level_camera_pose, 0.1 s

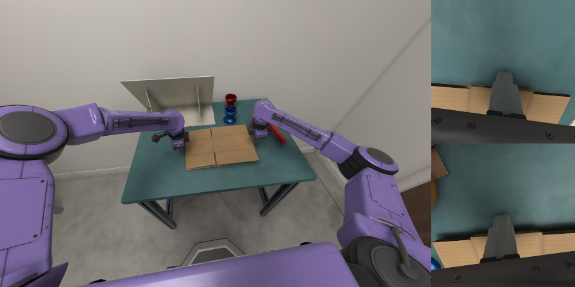R 199 550 486, 6 99 15, 13 14 -98, 0. L -164 558 435, -2 99 14, -14 -14 98, 0. Base. Head -8 50. Camera 572, 0 77 64, 100 0 0
R550638371506599515513514402000 L459640359498599514486486598000 B500500500 E500500

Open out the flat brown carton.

R546631371503599514514514402000 L461640359502599514486486598000
